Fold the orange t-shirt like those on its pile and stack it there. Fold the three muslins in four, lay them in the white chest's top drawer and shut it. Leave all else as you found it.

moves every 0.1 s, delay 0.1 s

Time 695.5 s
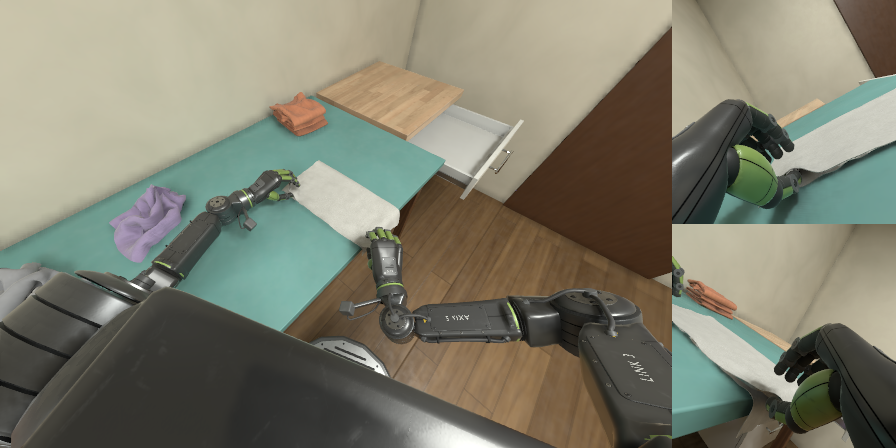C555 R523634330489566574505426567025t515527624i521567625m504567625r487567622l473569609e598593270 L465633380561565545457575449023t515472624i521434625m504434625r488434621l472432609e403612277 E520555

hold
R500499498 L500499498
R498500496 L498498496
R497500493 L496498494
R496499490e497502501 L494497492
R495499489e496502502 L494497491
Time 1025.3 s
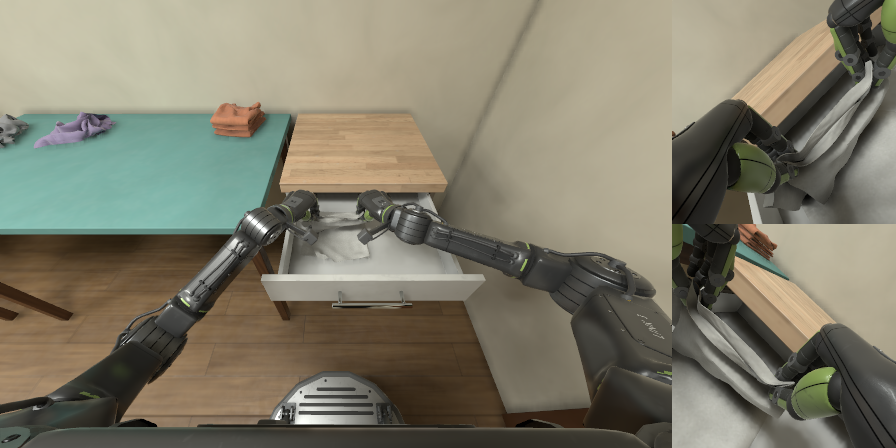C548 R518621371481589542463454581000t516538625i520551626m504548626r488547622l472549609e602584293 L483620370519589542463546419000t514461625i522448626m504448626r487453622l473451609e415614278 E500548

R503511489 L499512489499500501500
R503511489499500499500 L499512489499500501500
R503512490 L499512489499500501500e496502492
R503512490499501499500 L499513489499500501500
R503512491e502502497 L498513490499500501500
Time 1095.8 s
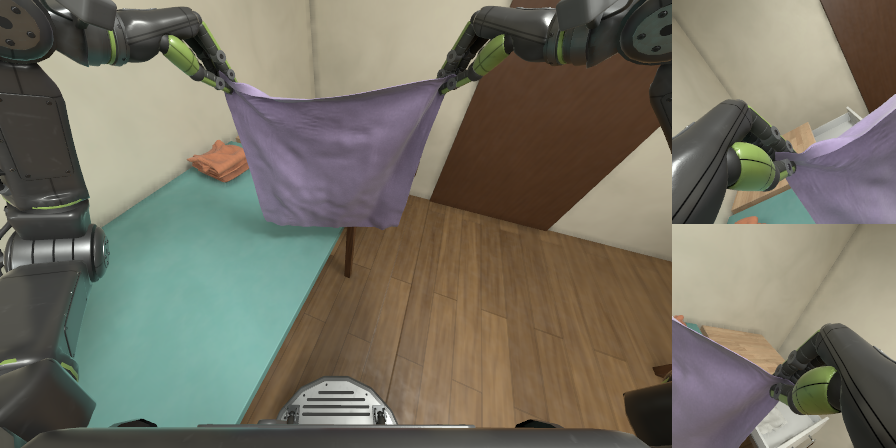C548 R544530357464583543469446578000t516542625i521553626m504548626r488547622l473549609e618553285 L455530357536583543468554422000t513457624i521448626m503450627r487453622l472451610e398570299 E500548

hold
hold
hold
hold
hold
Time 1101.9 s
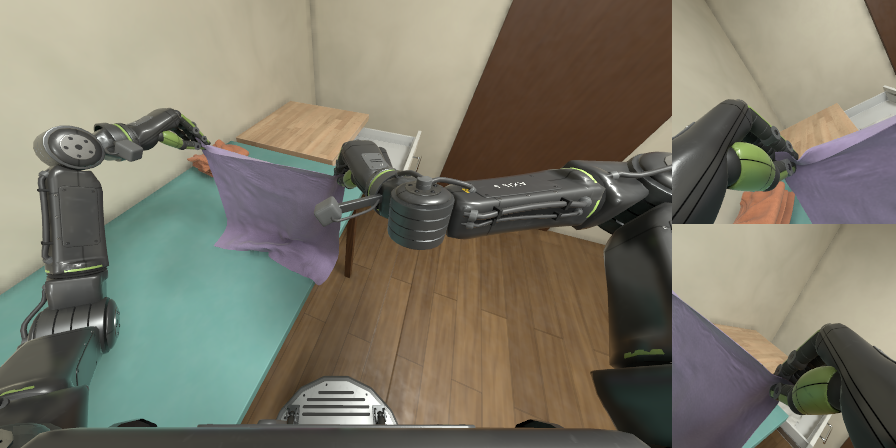C548 R502569346471577557485438577000t516542625i521553626m504548626r488547622l473549609e597547304 L419569380535577554477563426000t514457624i521448626m503450627r487453622l472451610e395597281 E500548

R507516512502500501500 L507515512502500500500
R507516512503500500500 L507515512503499499500
R507516512503500500500e504510497 L507515512503499499500e507506501
R506516512502500501500 L506516512e511507503
R506516512502500501500 L506516511502499500500
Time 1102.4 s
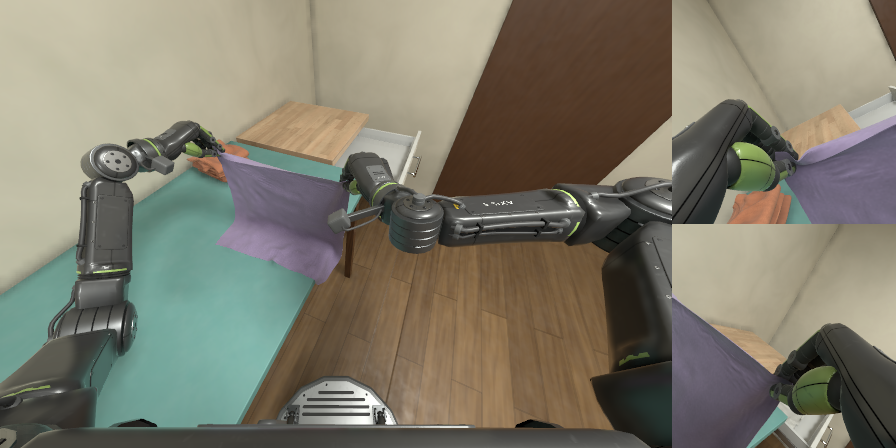C548 R505578353471574560485434574000t516542625i521553626m504548626r488547622l473549609e600554302 L422578388535574557478566428000t514457624i521448626m503450627r487453622l472451610e400601281 E500548

R507516511503500501500 L506516511503499499500
R507516511503500501500 L506516511503499499500
R506516511503500501500 L506516511503499500500
R506516511503501500500 L506516511503499500500
R506517510503501500500e500512498 L506516510503498499500
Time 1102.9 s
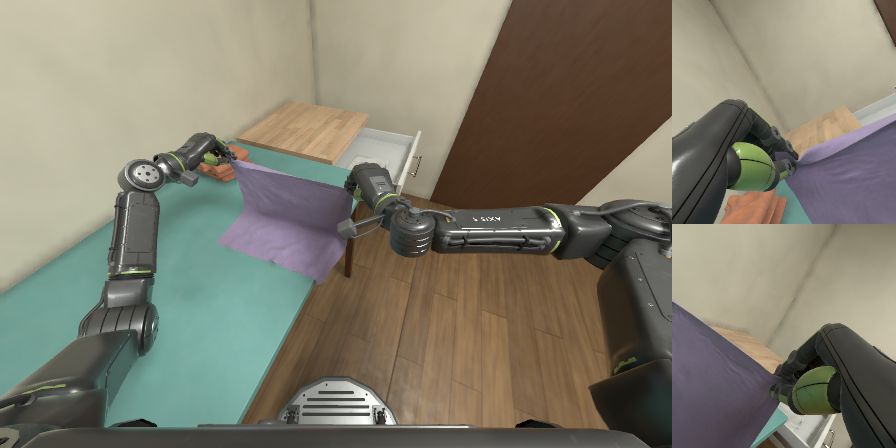C548 R508587360470571564486430571000t516542625i521553626m504548626r488547622l473549609e602561300 L425587395535571561480570431000t514457624i521448626m503450627r487453622l472451610e406605283 E500548

R505517510504500501500e501510498 L506516510504498499500
R506516512 L506516511504498499500
R507514513503500501500 L506515512
R507514513503500501500 L507514513502499500500
R507513513503500501500 L507512513503499500500
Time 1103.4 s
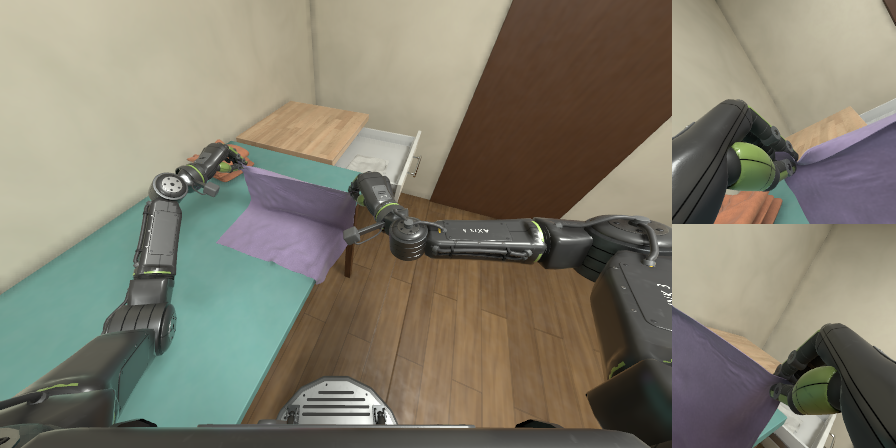C548 R511596368469567568487426566000t516542625i521553626m504548626r488547622l473549609e602567299 L428596402535567566484574434000t514457624i521448626m503450627r487453622l472451610e412608284 E500548

R506509511 L506509511
R504506507501500500500 L503505507502499500500
R502502503501500500500 L502501503
hold
hold
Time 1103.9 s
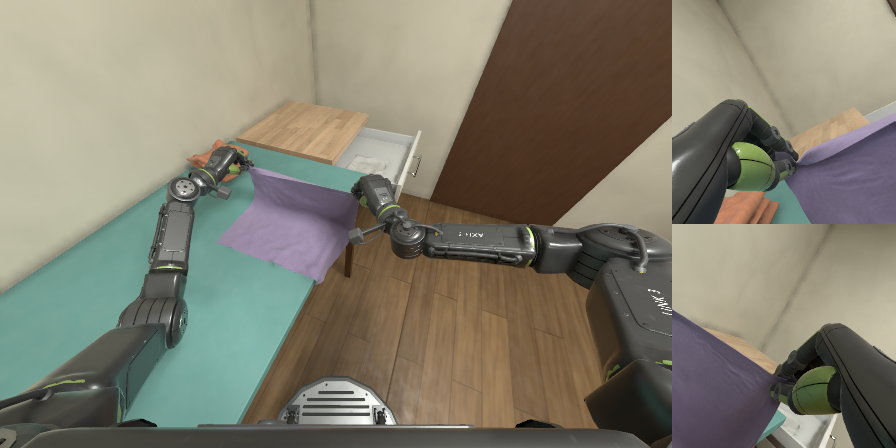C548 R513601372469565570488425565000t516542625i521553626m504548626r488547622l473549609e602571298 L430601407534564569485576436000t514457624i521448626m503450627r487453622l472451610e416608287 E500548

L500499498
hold
hold
R500498499
R499498499 L499498499
hold
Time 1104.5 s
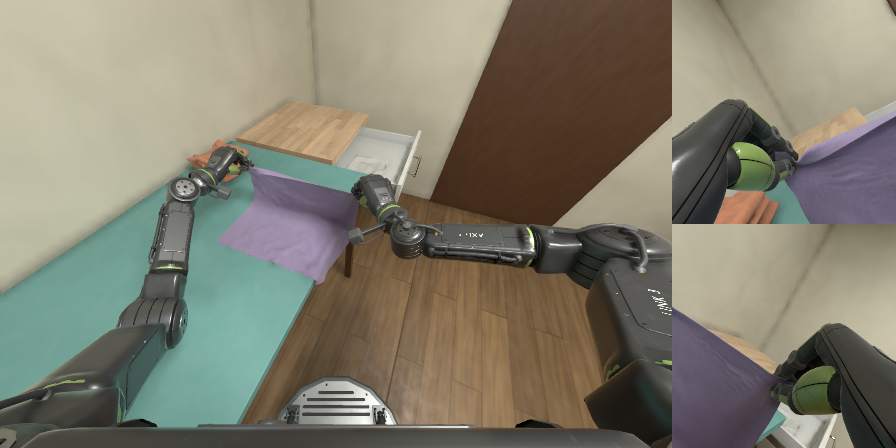C548 R513601372469565570488425565000t516542625i521553626m504548626r488547622l473549609e602571298 L430601407534564569485576436000t514457624i521448626m503450627r487453622l472451610e416608287 E500548

hold
hold
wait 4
Le491496499
Le480491497
Le475487496
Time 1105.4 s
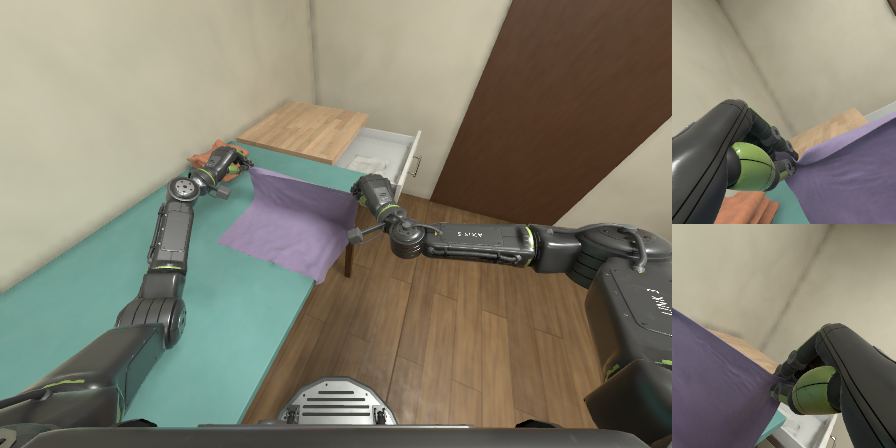C548 R513600372469565570488425565000t516542625i521553626m504548626r488547622l473549609e602571298 L430600407534564569485576436000t514457624i521448626m503450627r487453622l472451610e414607286 E500548

Le474485497
Le476483498
Le479482499
Le482482500
Le484483501
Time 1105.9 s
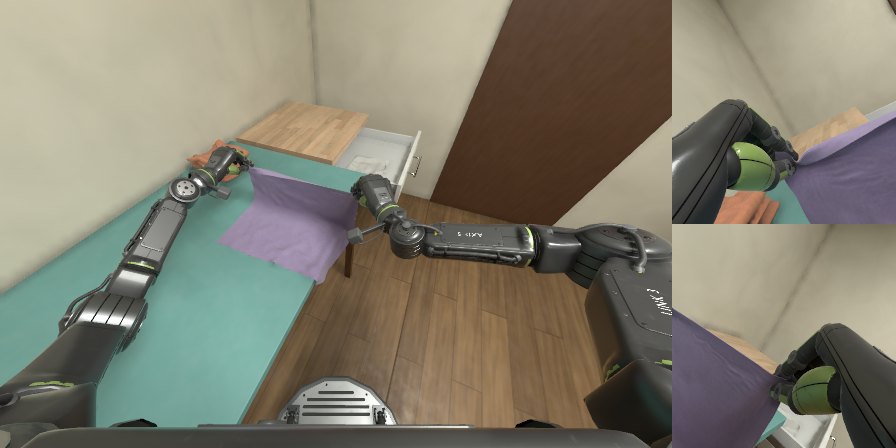C548 R513601372469565570488425565000t516542625i521553626m504548626r488547622l473549609e602571298 L430601407534565569485576436000t514457624i521448626m503450627r487453622l472451610e401599284 E500548

Le486483502
Le489484502
Le492486502
Le494488502
Le495490502
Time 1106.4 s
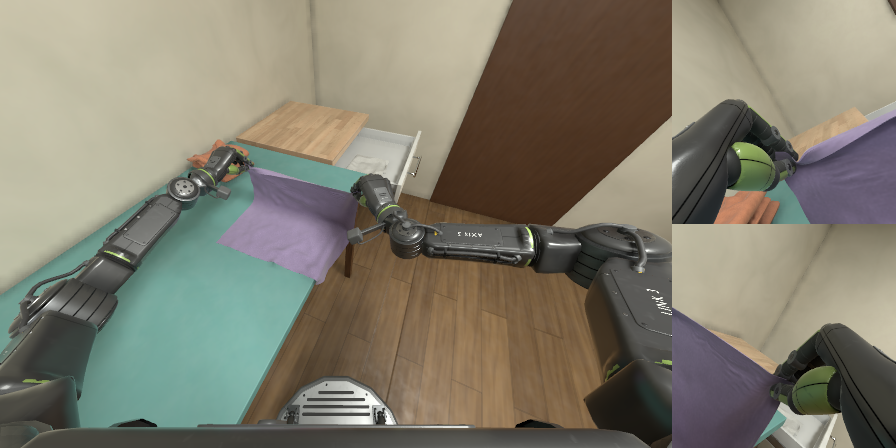C548 R513601372469565570488425565000t516542625i521553626m504548626r488547622l473549609e602571298 L430601407534565569485576436000t514457624i521448626m503450627r487453622l472451610e393590285 E500548

hold
hold
hold
R499499495 L499498495
R497499491500499500500 L497498490499501500500
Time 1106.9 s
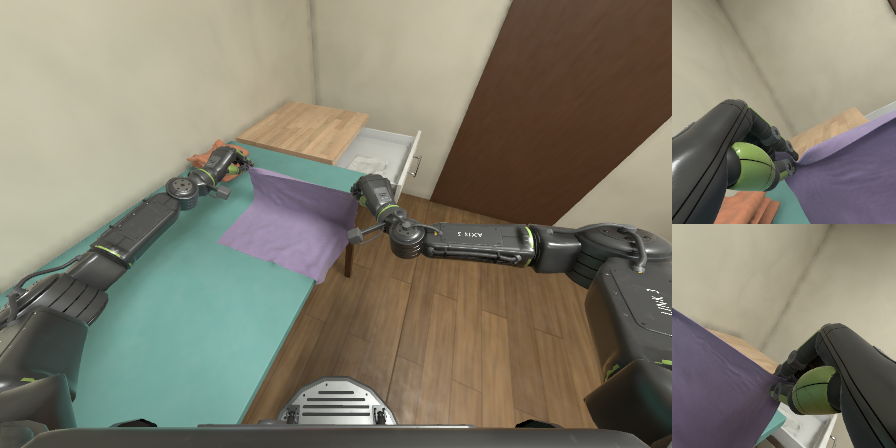C548 R513601372469565570488425565000t516542625i521553626m504548626r488547622l473549609e602571298 L430601407534565568485576436000t514457624i521448626m503450627r487453622l472451610e392587285 E500548

R495499487499498500500 L494498485
R494499484499498500500e499498501 L492498483499501500500
R493500483 L493499482499502500500
R493501483500499500500 L493499482
R494503483 L494503482500501500500
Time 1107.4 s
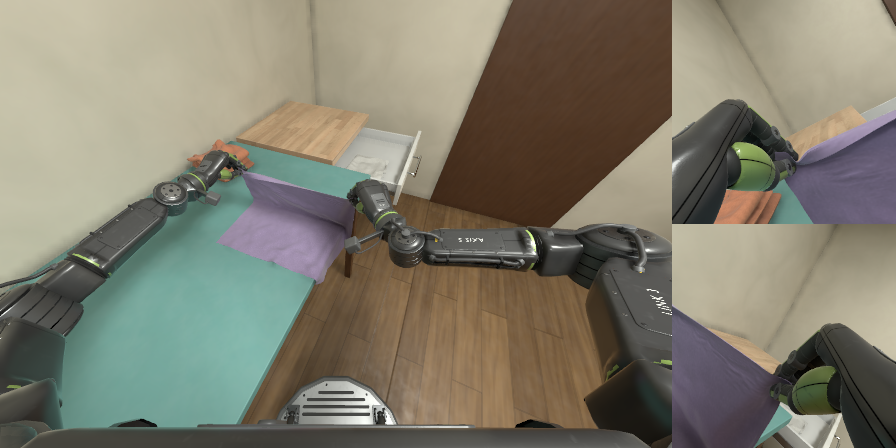C548 R510601366467565568486425565000t516542625i521553626m504548626r488547622l473549609e602571298 L426601400535566567483574435000t514457624i521448626m503450627r487453622l472451610e386586279 E500548

R494505483 L494504483
R494506483 L494506483500501500500
R494507483e495507501 L494507483500502500500
R494508483e495506502 L495508484
R494510484 L496509485500502500500
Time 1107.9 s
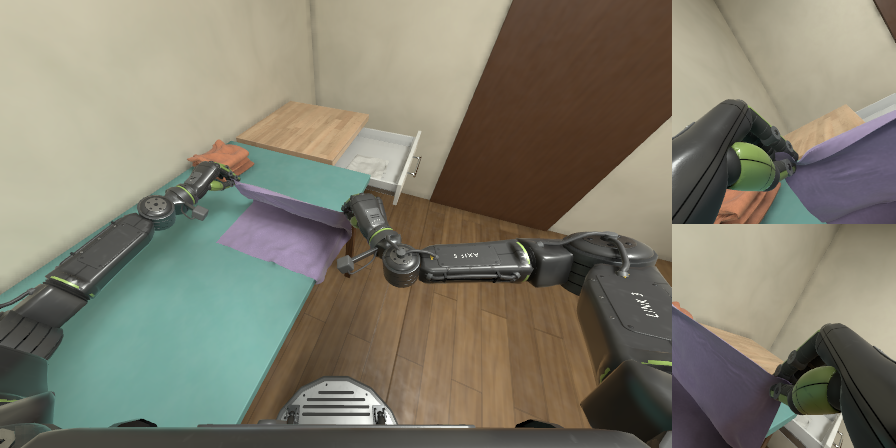C548 R506604357467566568486425565000t516542625i521553626m504548626r488547622l473549609e600576298 L422604390536566566482574436000t514457624i521448626m503450627r487453622l472451610e382590270 E500548

R495511485 L495510485500502500500
R496510485 L495510485500502500500
R496511485 L496511485
R495511485 L496511485500501500500e501508488
R495512486 L495511486500501500500e501507488
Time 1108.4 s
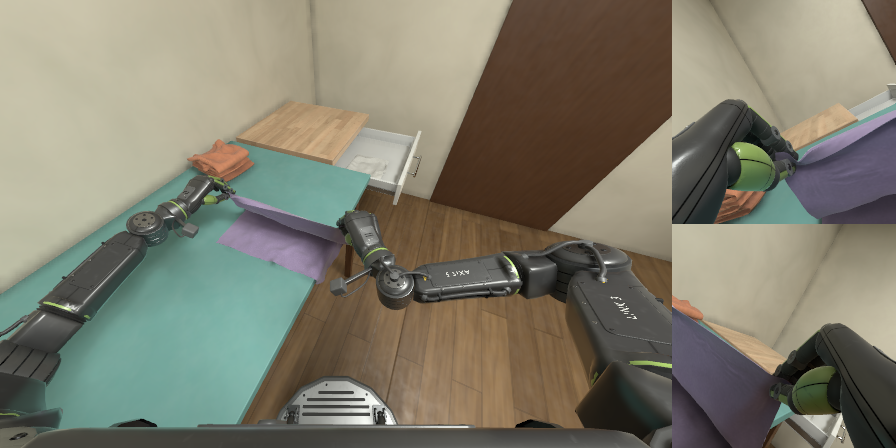C548 R503610349467566568485425565000t516542625i521553626m504548626r488547622l473549609e598581298 L419610382538566565481574436000t514457624i521448626m503450627r487453622l472451610e383596262 E500548

R495512486 L495511486500501500500
R496512486 L496512486500501500500
R496511486e493509499 L496511486
R496511486e493508500 L496511487500501500500
R495512486 L496512487
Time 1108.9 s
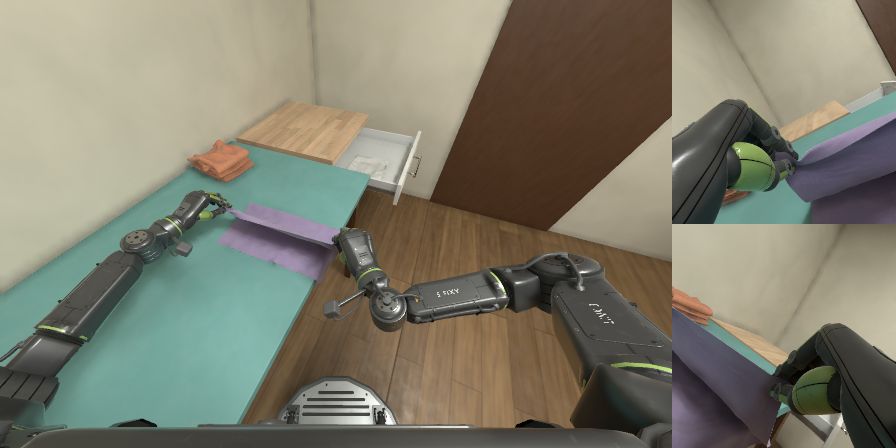C548 R500618341467566568486425565000t516542625i521553626m504548626r488547622l473549609e594588297 L416617375539566564480574436000t514457624i521448626m503450627r487453622l472451610e384601255 E500548

R496513487 L496513486500501500500
R496513487 L496512486
R496513487 L496512487500501500500
R496513488 L497512488
R497510490 L498510491500501500500
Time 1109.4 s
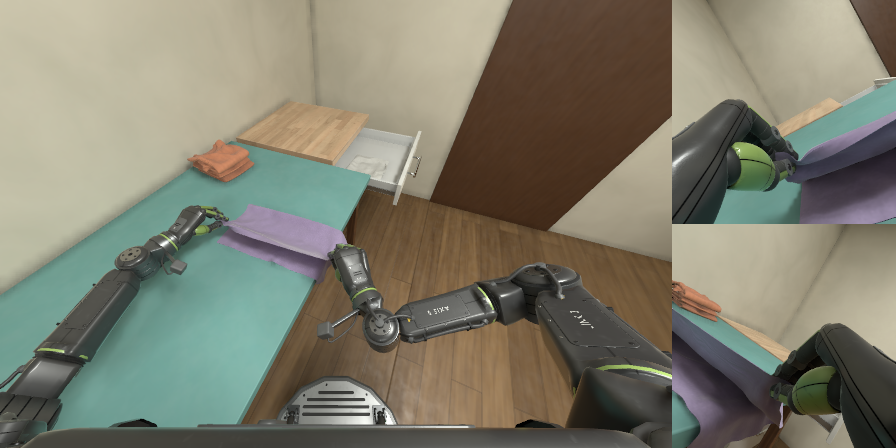C548 R497625335467566568485425565000t516542625i521553626m504548626r488547622l473549609e591594295 L414625368541566564479575437000t514457624i521448626m503450627r487453622l472451610e386605248 E500548

R498506493 L498506493
L499502496
R501500498
R501499499
hold
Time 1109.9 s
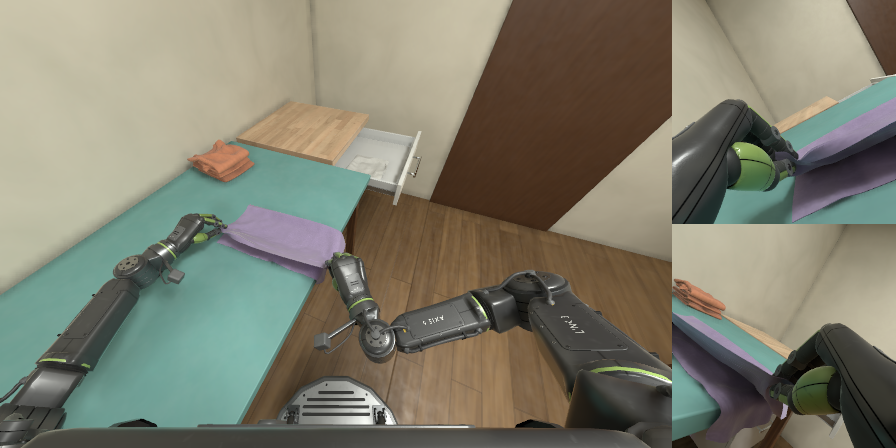C548 R496629332467566568485425565000t516542625i521553626m504548626r488547622l473549609e589597294 L412628365541565563478575437000t514457624i521448626m503450627r487453622l472451610e388607246 E500548

hold
hold
hold
L502498500
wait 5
L501499499
hold
hold
R501500498 L500500498
R500501497e498499502 L499501496
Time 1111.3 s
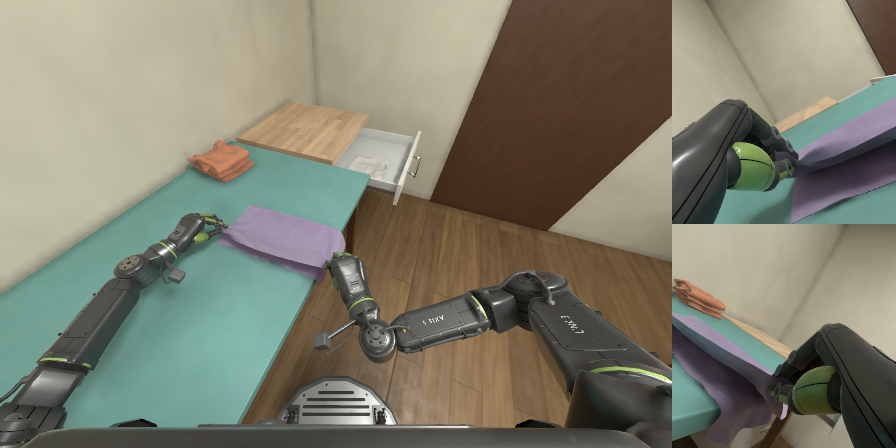C548 R496629332467566568485425565000t516542625i521553626m504548626r488547622l473549609e589597294 L413628366541566563478575437000t514457624i521448626m503450627r487453622l472451610e388607246 E500548

R500503496 L499502495500501501500
R499504495 L499503494
R499504495 L498504494
R499504495 L499504495
R500505495 L499504496e500500497
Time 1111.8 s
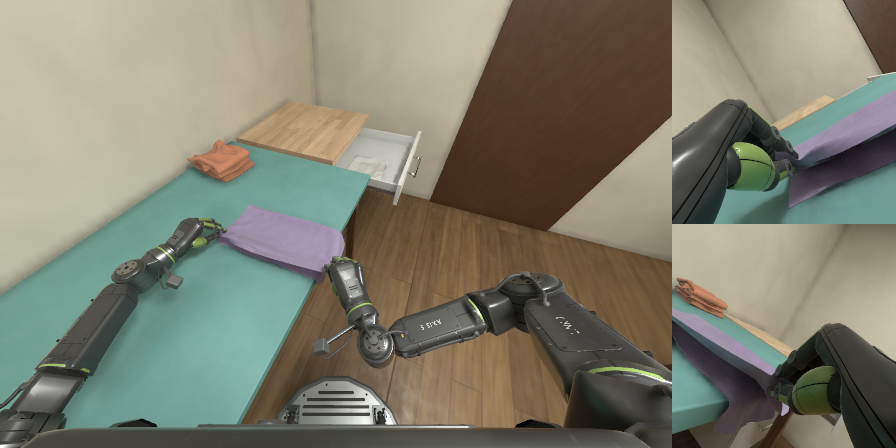C548 R495631330467566568485425565000t516542625i521553626m504548626r488547622l473549609e588598294 L411631363541566563477574437000t514457624i521448626m503450627r487453622l472451610e388608245 E500548

R500506496 L500505496
R500504497 L500504497
R500503498 L500502498
hold
hold
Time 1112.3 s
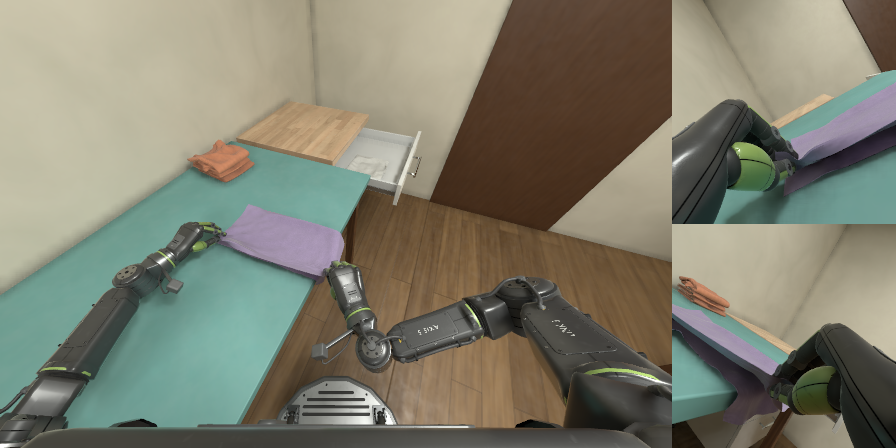C548 R495634329467566568485425565000t516542625i521553626m504548626r488547622l473549609e587600293 L411634362541566563477574437000t514457624i521448626m503450627r487453622l472451610e389609244 E500548

L501499499
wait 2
Rt501515494i499491496m500498498r500503500l499503501 Lt503488495i499509497m501504497r500497500l500497500
Rt500501498i500502499m500508500r500507500l498509501 Lt502501498i500497499m501494498r500490500l499490501
Rt499488500i500510500m500520502r499517500l499516501 Lt502514500i500489500m501485498r500479502l499483500
Rt499484500i499514499m500515500r500519500l500518500 Lt501517500i500485499m501486499r500486500l500482500
Rt500483500i499514499m500512499r500514500l501512499 Lt501518501i500485499m500487500r501493499l501489499
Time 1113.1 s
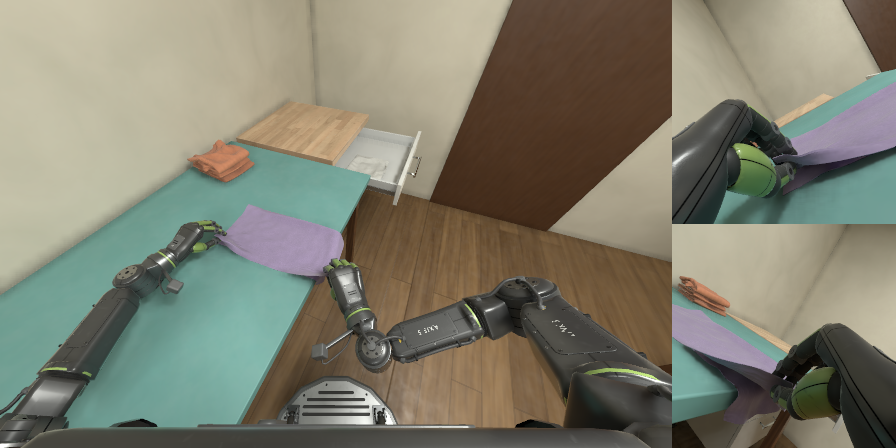C548 R495634329467566568485425565006t515538624i521558626m504560626r487558622l471560610e587600293 L411634362541566563477574437006t515463624i521443626m504441625r487439623l471439610e389609244 E500548

Rt500491500i500507500m500505499l501506499 Lt500508501i500492500m500494500r501496498l501494499
Rt500497500i500502500l501502499
Lr500496500
Rt500501500 Li500501500
Lt500503500
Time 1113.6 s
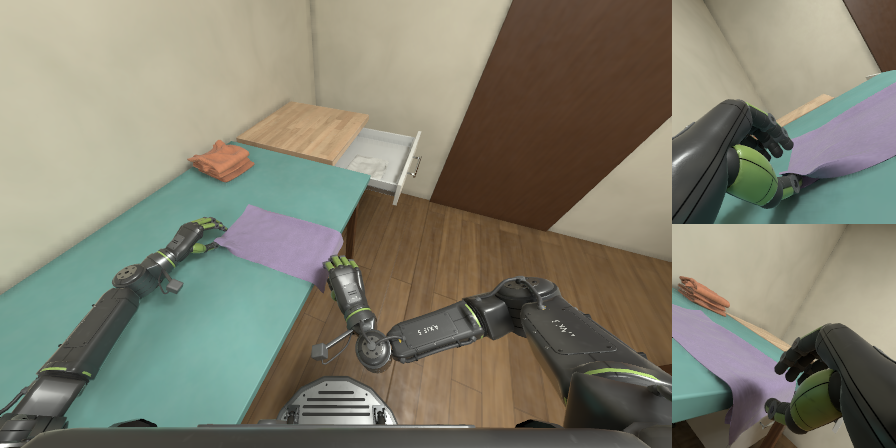C548 R495634329467566568485425565027t515525624i521568625m504568626r487568622l472570609e587600293 L411634362541566563477574437025t515473624i521432626m504432625r488432621l472430609e389609244 E500548

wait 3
Lt499504501
hold
hold
R502499495 L500499496
R502499491 L498499492
R503499487 L496499487t500504501
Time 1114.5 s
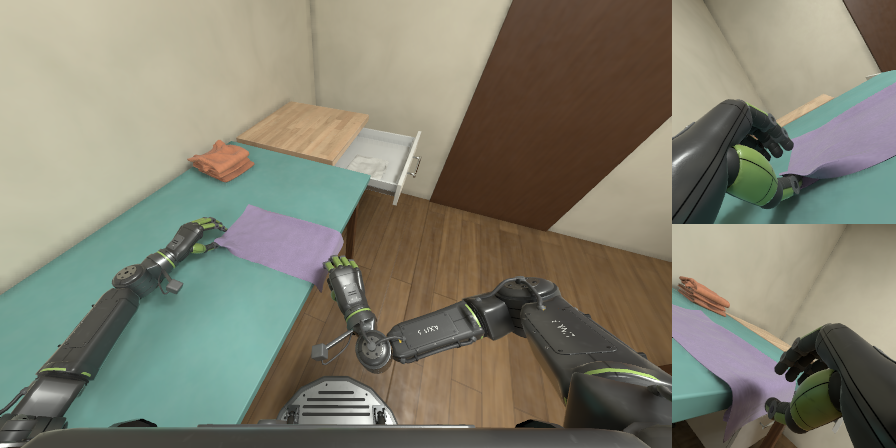C548 R495634328467566568485425565027t515526624i521568625m504568626r487568622l472570609e587601292 L411633361541566563477574437025t515473624i521432625m504432625r488432621l472430609e389609243 E500548

R503499485e501503498 L496498485t500505501
R504498484e500502498 L496497484
R504498484 L496495485
R504497484 L496492486
R503495485 L497490488t500500499
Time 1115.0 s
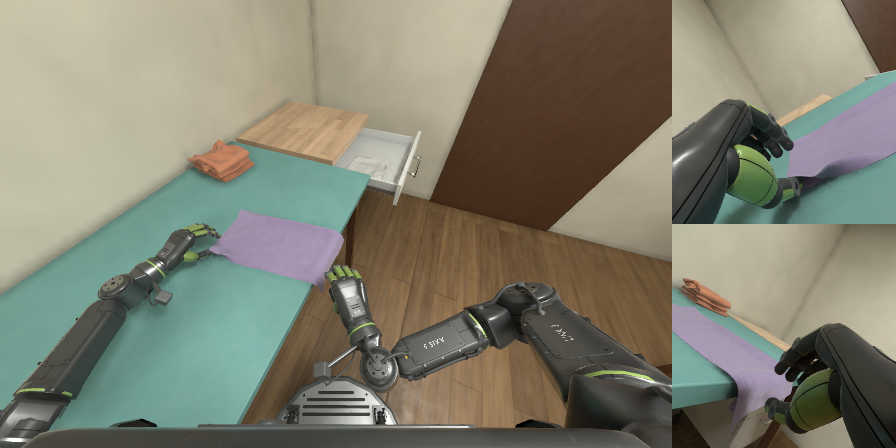C548 R496633320467566568485425565027t515526624i521568625m504568626r487568622l472570609e588602290 L408633354541566563477574437029t515476625i521432625m504432625r488432621l472430609e388608236 E500548

R503495489 L498490490t500497499
R503496492 L499492493
hold
hold
hold
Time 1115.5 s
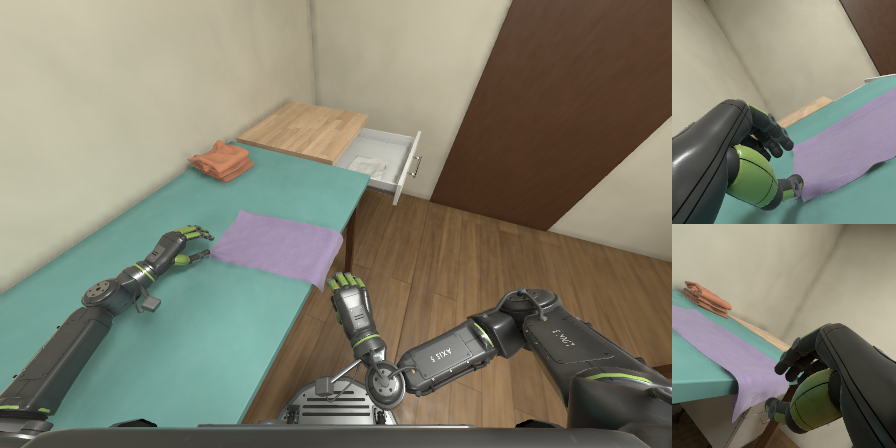C548 R498632315467566568485425565027t515526624i521568625m504568626r487568622l472570609e589604289 L407629350541566563477574437027t515475624i521432625m504432625r488432621l472430609e386606232 E500548

hold
hold
L500499500
hold
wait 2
R504493500t500488500i500512500m500512500r500511500l501510500 L507492497t500512500i500488500m500488500r500488500l501491500
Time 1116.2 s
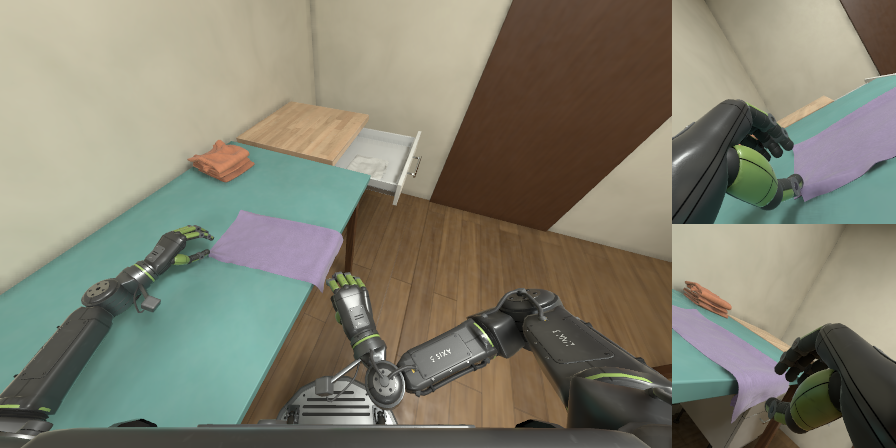C548 R497632315467566568485425565027t515526624i521568625m504568626r487568622l472570609e589604289 L407629350541566563477574437027t515475624i521432625m504432625r488432621l472430609e386606232 E500548

R509485501t500480500i500520500m500515500r500517501l499521500e508491504 L513483495t500520500i500480500m500484500r500483501l500480500e496495493
R514479502m500515500l500519500e513486504 L518476494m500484500
R516476503m500511500r500512500e516484502 L523472492m500489500r500489500
R516476504r500506499e517484501 L526473491
R515479504e516484500 L527477491
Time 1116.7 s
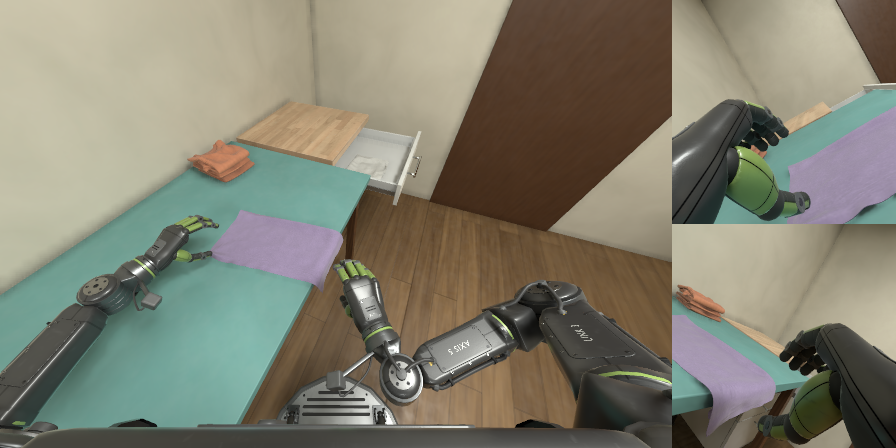C548 R503622316467566568485425565065t515507624i521587625m504586626r487586622l472590609e594598290 L415619347541566563477574437065t515494624i521413626m504414625r488414622l472410609e382601228 E500548

R514481505t500499500e515485499 L528482491
R513483505e514485499 L529485490501500500500
R513484506501500500500 L531487490502500500500
R513485506502499499500 L531487491502500500500
R513486506502499499500 L532487491502500501500
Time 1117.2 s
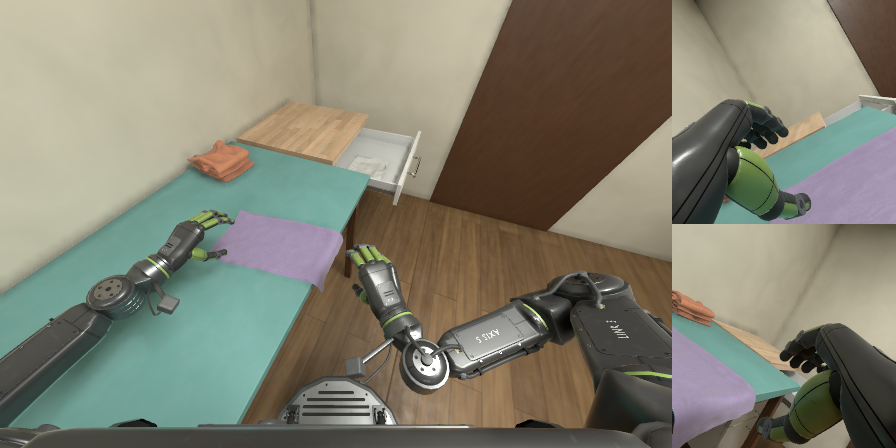C548 R510613319467565568485425564067t515505624i521588625m504588626r487588622l472590609e603590289 L431610342541565564478575438067t515495624i521412626m504412625r488412622l472410609e376592227 E500548

R512486507503499500500 L533488491503499501500
R512487507504499500500 L534489491504499500500
R512488507504499499500 L535490491505500500500e501504513
R511489507504498499500 L536491491505500501500e504510514
R511490507505498499500 L536492491505499501500e508517514
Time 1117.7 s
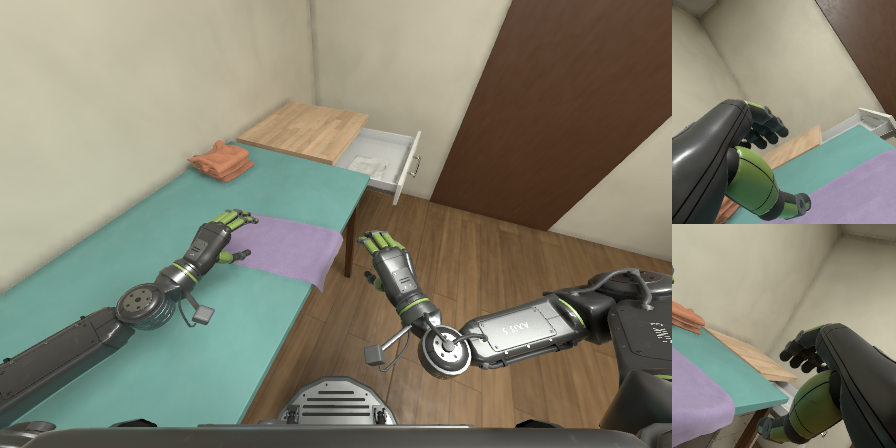C548 R516606323467561571482421559067t515505624i521588625m504588626r487588622l472590609e611582286 L449605337539561569477579443067t515495624i521412626m504412625r488412622l472410609e373587234 E500548

R511491508506498500500 L538494490505499500500
R510493509506498500500 L539495490506499500500
R509495509506498500500 L540496491506499500500
R508496509506498500500 L539497491506499500500
R507498507505499500500 L531498493505499500500
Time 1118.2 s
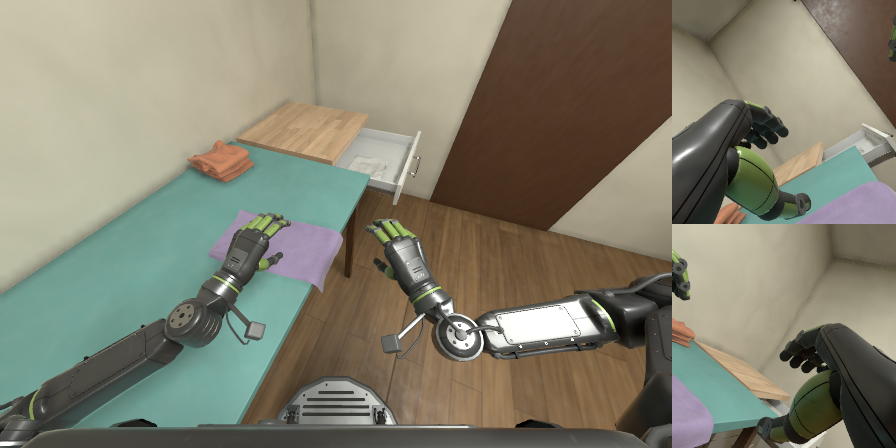C548 R522602329464554576480416550067t515505624i521588625m504588626r487589622l472590609e617576281 L470602332537554576478584451067t515495624i521412626m504412625r488412622l472410609e382601241 E500548

R505499504503499500500 L521499495504499500500
Re501495501 L511499497
R500499500501500500500
hold
hold
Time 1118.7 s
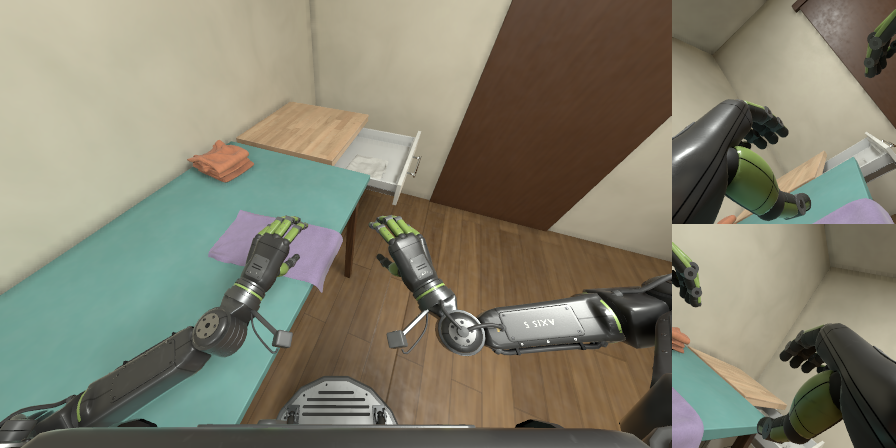C548 R523601330463550578479413546067t515505624i521588625m504588626r487589622l472590609e618574280 L478601331536550579479587455067t515495624i521412626m504412625r488412622l472410609e390611243 E500548

hold
hold
L499500499
hold
L499500500
hold
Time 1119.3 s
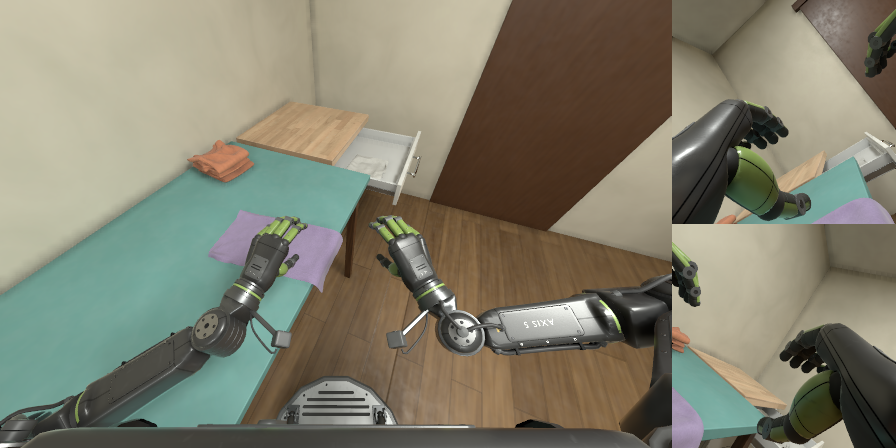C548 R523601330463550578479413546067t515505624i521588625m504588626r487589622l472590609e618574280 L478601331536550579479587455067t515495624i521412626m504412625r488412622l472410609e390611242 E500548

hold
hold
L500499499 B500498502
B500494508
B500488516
B501480525
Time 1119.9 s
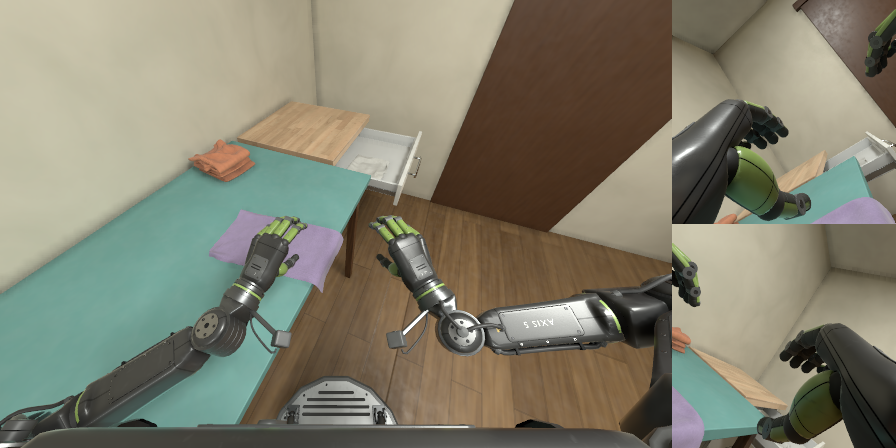C548 R523601330463550578479414546067t515505624i521588625m504588626r487589622l472590609e619574280 L478602331536550579479587455067t515495624i521412626m504412625r488412622l472410609e391610242 E500548

B502473533
B502467541
B502462548
B503457555
B504452561
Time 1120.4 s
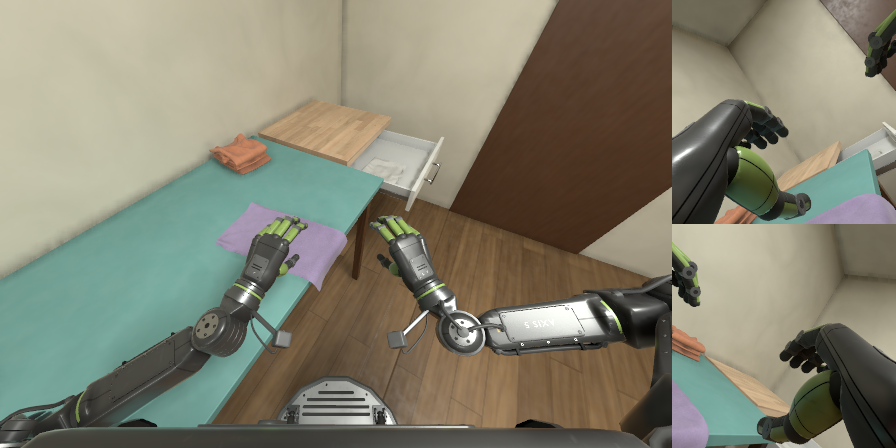C548 R523601330463550578479413546067t515505624i521588625m504588626r487589622l472590609e619574280 L478602331536550579479587455067t515495624i521412626m504412625r488412622l472410609e390611243 E500548

B504448566
B505444572
B505442575
B505439578
B506437580
